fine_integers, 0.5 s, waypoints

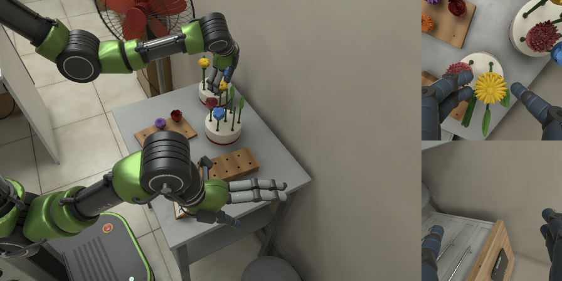R 447 -422 1067, 76 -42 -49, 43 -24 87, 126, tips 0 -75 146, 12 74 147, -12 74 147. L 675 14 969, -3 5 -100, 94 34 -1, 50, tips 0 34 146, 12 -33 147, -12 -33 147. Base. Camera 213 -594 1606, 36 52 -77, 83 -55 2
44681,-42238,106662,18550,10935,6400,12610,0,-7486,14559,1152,7367,14672,-1151,7367,14672,67507,1449,96860,-17729,-25315,-444,4974,0,3415,14569,1152,-3257,14671,-1151,-3282,14659,0,0,0

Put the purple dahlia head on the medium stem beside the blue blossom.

44646,-42198,106660,18546,10935,6399,12610,0,-7483,14560,1152,7360,14675,-1152,7360,14675,67090,1725,100360,-17647,-25390,-314,5032,0,3441,14571,1152,-3265,14667,-1151,-3320,14657,-26,15,-1
